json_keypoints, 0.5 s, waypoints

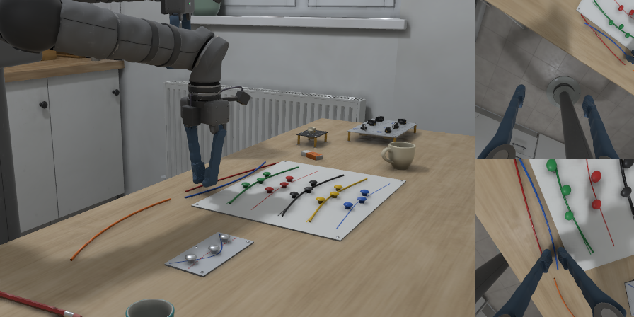R 580 -94 832, 0 0 -100, 83 -56 0, 13. L 442 216 1033, 0 0 -100, 0 -100 0, 124. Camera 845 -1128 1165, -18 95 -26, 98 19 1
{"right": {"points": [580.3, -94.2, 951.5, 566.4, -85.0, 831.6, 593.6, -103.2, 831.5]}, "left": {"points": [441.5, 216.3, 1153.2, 441.6, 144.3, 1033.3, 441.5, 288.3, 1033.2]}}

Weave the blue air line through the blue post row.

{"right": {"points": [579.3, -93.7, 930.5, 565.5, -85.1, 810.6, 592.6, -102.5, 810.5]}, "left": {"points": [441.5, 216.3, 1153.2, 441.7, 144.2, 1033.3, 441.5, 288.2, 1033.2]}}
